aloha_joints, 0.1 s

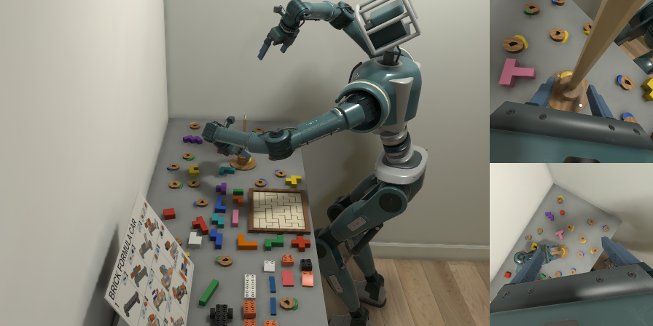R joints 134 -16 -89 57 -78 104 91, 431 123 436, 47 -17 -87, -34 -94 0, 110. L joints 65 48 -74 65 -56 87 -101, 486 242 55, -26 -69 -67, -94 35 0, 62. Torso joints 344. Base. Camera -349 1998 1135, 37 -78 -50, -90 -44 3
[1.131, 0.846, -1.293, 1.141, -0.975, 1.520, -1.756, 0.56, 2.340, -0.284, -1.560, 0.999, -1.365, 1.823, 1.593, 1.00, 0.344, 0.000, 0.000, 0.000]

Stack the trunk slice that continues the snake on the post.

[1.180, 0.943, -1.297, 1.224, -0.929, 1.498, -1.668, 0.56, 2.341, -0.285, -1.559, 0.999, -1.365, 1.823, 1.593, 1.00, 0.344, 0.000, 0.000, 0.000]
